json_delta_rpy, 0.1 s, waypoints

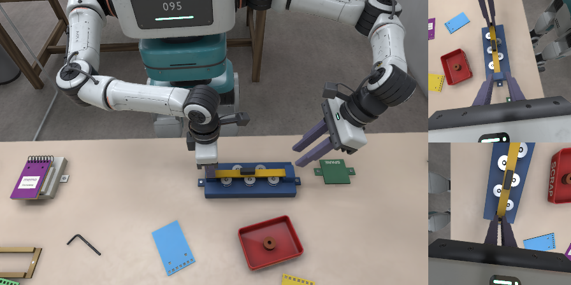R 466 75 70, 0 0 -100, 100 1 0, 9. L 464 306 126, -1 -47 -88, -100 3 0, 34. Base. Camera 851 111 730, -59 -3 -81, 2 100 -5

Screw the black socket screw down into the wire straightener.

{"right": {"position": {"x": 0.1, "y": 0.5, "z": 0.0}, "rotation": {"roll": 0.0, "pitch": 0.0, "yaw": -3.7}, "grip": 0.13}, "left": {"position": {"x": 0.3, "y": -0.3, "z": 0.1}}, "base": {"forward": 0.4, "left": -0.1, "turn_left": 0.0}}
